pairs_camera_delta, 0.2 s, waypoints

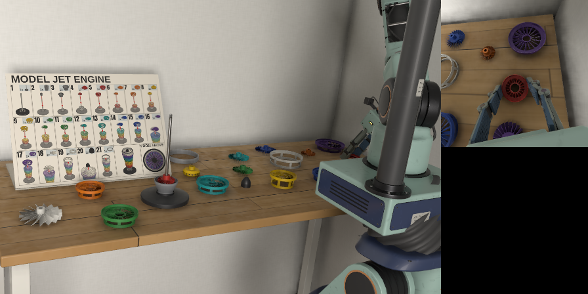R 445 22 1779, -41 69 60, 73 -14 67, 64. Base. Camera 1300, 10 -95 -30

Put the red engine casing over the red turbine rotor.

position x=+0 y=-10 z=-5 grip=-10 | base forward=+0 left=+0 turn_left=+0.0
